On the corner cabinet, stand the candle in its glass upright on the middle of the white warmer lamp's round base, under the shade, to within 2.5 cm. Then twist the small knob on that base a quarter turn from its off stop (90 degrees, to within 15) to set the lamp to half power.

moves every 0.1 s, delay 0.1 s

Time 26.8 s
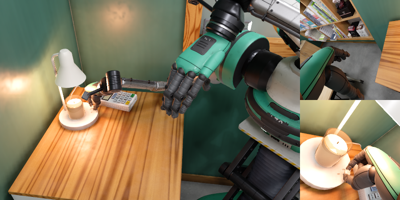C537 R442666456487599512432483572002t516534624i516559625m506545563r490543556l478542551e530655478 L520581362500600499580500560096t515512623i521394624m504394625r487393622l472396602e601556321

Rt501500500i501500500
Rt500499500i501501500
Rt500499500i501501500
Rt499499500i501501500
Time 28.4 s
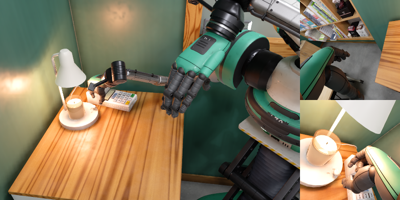C537 R448658464487599511426483565018t515524624i515570626m506543574r490541565l478540559e535653486 L521581362500600499580500560096t515512623i521394624m504394625r487393622l472396602e601555321

R519478535500486500500r500499501
R516482528501489500500l501499501
R511488519501492500500 L500500499
R505493510
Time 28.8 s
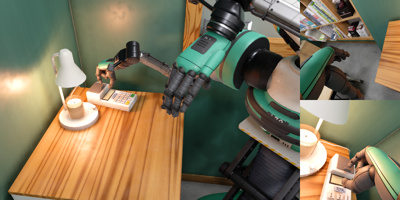C537 R454650476485599509416483551018t515524624i515570626m506543574r490540566l479539560e544655491 L521580362500600499580501560096t515512623i521394624m504394625r487393622l472396602e601555321

R502498504500499500500
Re502498503
hold
hold
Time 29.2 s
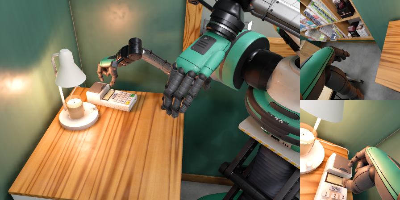C537 R455650477485599508415483550018t515524624i515570626m506543574r490540566l479539560e545655492 L521580362500600499580501560096t515512623i521394624m504394625r487393622l472396602e601555321

hold
hold
hold
hold
